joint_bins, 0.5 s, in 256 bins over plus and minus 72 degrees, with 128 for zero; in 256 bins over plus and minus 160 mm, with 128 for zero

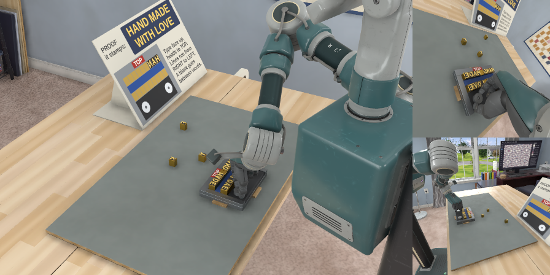R joints 101 13 -122 135 -119 94 -21, 349 -19 50, -2 2 -100, 85 -53 -3, 12, tips 15 27 124, 15 66 125, 6 43 74, -10 40 66, -21 39 59. Torso joints 750. Camera -283 707 885, 59 -57 -58, -70 -72 0

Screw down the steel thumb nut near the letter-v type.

119 125 140 112 157 142 162 0 129 135 126 130 121 126 128 128 125 128 128 125 129 128 126 128
